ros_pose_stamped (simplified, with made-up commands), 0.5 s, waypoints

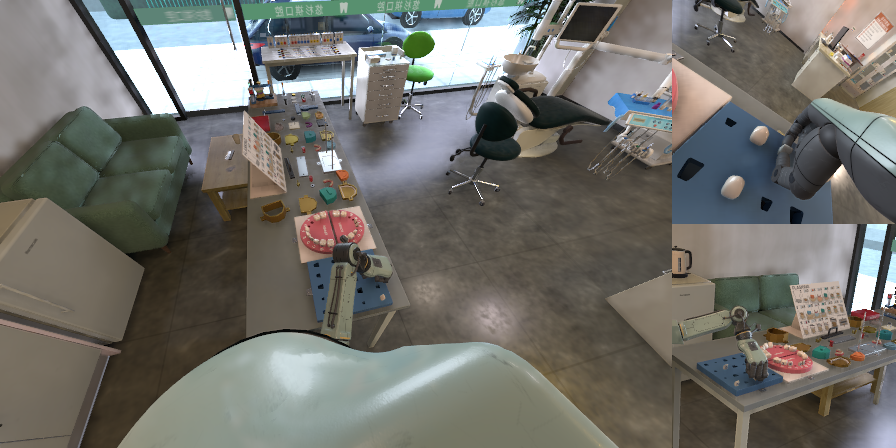R 337 -394 1, 0 0 -100, -42 -91 0, 1, tips 23 40 128, 25 68 130, 8 52 86, -13 49 75. Base. Head -35 52. Camera 92 -43 835, 51 -35 -78, -57 -82 0
pose: {position: {x: 0.3372, y: -0.3941, z: 0.0013}, orientation: {x: -0.977, y: 0.214, z: 0.001, w: 0.002}}
gripper: {position: 0.0010}
thumb: {thumb_x: 0.0226, thumb_y: 0.0398, thumb_z: 0.1281}
index: {index_x: 0.0246, index_y: 0.0678, index_z: 0.1299}
middle: {middle_x: 0.0083, middle_y: 0.0519, middle_z: 0.0855}
ring: {ring_x: -0.0132, ring_y: 0.0490, ring_z: 0.0755}
base: {forward: 0.0000, left: 0.0000, turn_left: 0.000}
head: {pan: -0.604, tilt: 0.900}

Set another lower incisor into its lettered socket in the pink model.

pose: {position: {x: 0.3539, y: -0.4002, z: 0.0441}, orientation: {x: -0.973, y: 0.232, z: -0.001, w: 0.003}}
gripper: {position: 0.0000}
thumb: {thumb_x: 0.0231, thumb_y: 0.0455, thumb_z: 0.1261}
index: {index_x: 0.0255, index_y: 0.0638, index_z: 0.1282}
middle: {middle_x: 0.0084, middle_y: 0.0523, middle_z: 0.0786}
ring: {ring_x: -0.0132, ring_y: 0.0495, ring_z: 0.0707}
base: {forward: -0.0001, left: 0.0000, turn_left: 0.001}
head: {pan: -0.602, tilt: 0.900}
